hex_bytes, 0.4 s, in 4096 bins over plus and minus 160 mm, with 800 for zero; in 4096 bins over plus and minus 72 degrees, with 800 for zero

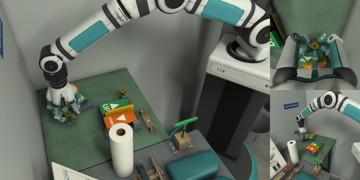R -260 695 610, 0 100 0, -83 0 56, 38, tips 0 -28 146, 25 -9 146, 16 21 146, -15 21 146, -26 -9 146. Base. Camera 754, 0 69 73, 100 0 0

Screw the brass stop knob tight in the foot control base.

7FE7F78078027FE2E7C0980080F8048008008008008008007F3807803800800800800800800
